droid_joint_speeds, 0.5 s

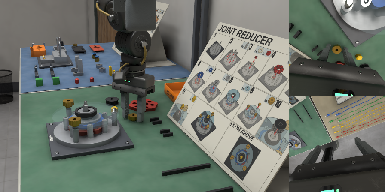R joints 143 32 -131 90 -84 42 134, 517 -350 370, 0 0 -100, 0 -100 0, 110. L joints 98 20 -127 80 -58 13 17, 594 236 16, 0 0 -100, -72 69 0, 41. Torso joints 746. Base. Camera 480 -656 398, 15 93 -34, 99 -16 1

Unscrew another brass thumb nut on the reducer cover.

[0.00, 0.00, 0.00, 0.00, 0.00, 0.00, 0.00, 0.00, 0.13, 0.03, 0.05, 0.09, -0.10, 0.06, 0.02, 0.63, 0.000, 0.000, 0.000, 0.000]
